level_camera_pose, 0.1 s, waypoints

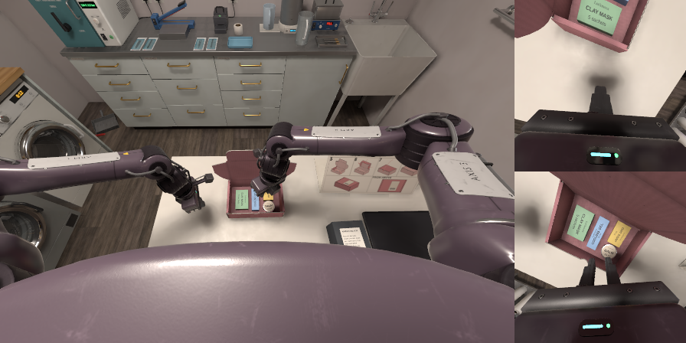R 28 630 272, -10 99 1, 83 8 55, 18. L -213 671 241, 14 99 0, 29 -4 -96, 0. Base. Head 0 60. Camera 784, 0 87 50, 100 0 0
R507657318490599501583508555018 L447668310514599500529496404000 B500500500 E500500

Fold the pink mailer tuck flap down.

R510655316487599500572509568018 L447668310514599501529497404000 B501500500 E502498
